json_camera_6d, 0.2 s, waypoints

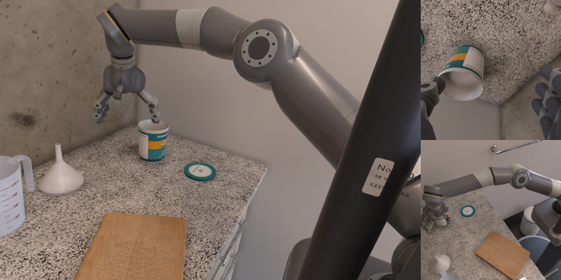R -254 -80 857, -12 71 70, -99 -11 -6, 140, tips 0 -82 176, 30 81 178, 0 81 178, -30 81 178. Camera 494, 13 -90 -41
{"arm": {"position": [-0.254, -0.080, 0.857], "rotation": [-0.036, 0.700, -0.713, -0.992, -0.112, -0.060], "gripper": 0.140, "thumb": [0.000, -0.082, 0.176], "index": [0.030, 0.081, 0.178], "middle": [0.000, 0.081, 0.178], "ring": [-0.030, 0.081, 0.178]}}

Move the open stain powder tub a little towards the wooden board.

{"arm": {"position": [-0.254, -0.080, 0.857], "rotation": [-0.036, 0.700, -0.713, -0.992, -0.113, -0.060], "gripper": 0.139, "thumb": [0.000, -0.082, 0.176], "index": [0.030, 0.081, 0.178], "middle": [0.000, 0.081, 0.178], "ring": [-0.030, 0.081, 0.178]}}
